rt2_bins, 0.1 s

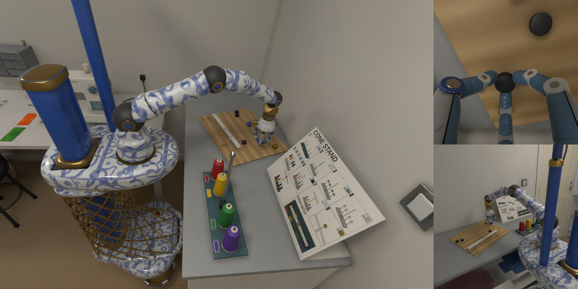R 654 145 906, 0 1 -100, 43 90 1, 24, tips 0 -20 146, 17 9 146, -18 10 146. Base. Camera 274 -671 1603, 13 74 -66, 99 -10 9

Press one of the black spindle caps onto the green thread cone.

0 116 116 136 129 128 129 239 128 128 128 128 128 128 128 128 128 128 128 128
